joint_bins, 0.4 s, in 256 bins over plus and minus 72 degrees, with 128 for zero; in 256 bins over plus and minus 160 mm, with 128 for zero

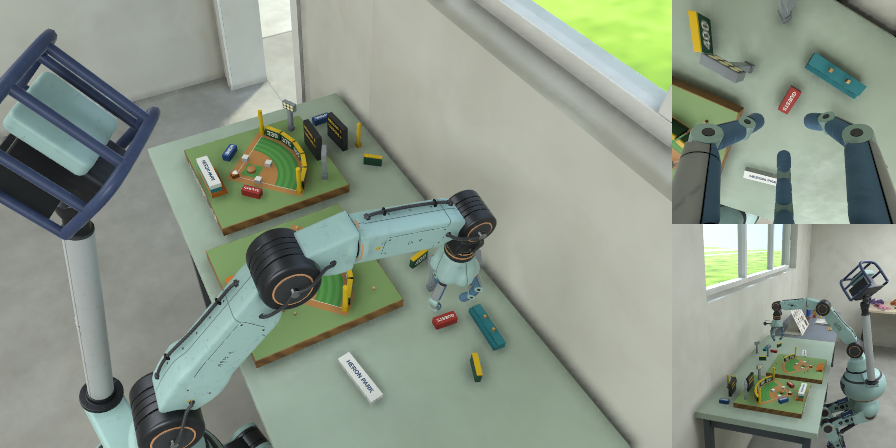R joints 15 24 64 7 80 90, 554 -125 119, 1 6 -100, -28 -96 -6, 52, tips 0 -34 147, 30 17 147, -30 17 146. Torso joints 109. Base. Camera -77 -582 1154, 41 54 -74, 79 -61 -1

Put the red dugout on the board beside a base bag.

129 134 135 129 116 127 94 128 128 128 128 128 128 128 128 128 128 128 128 128
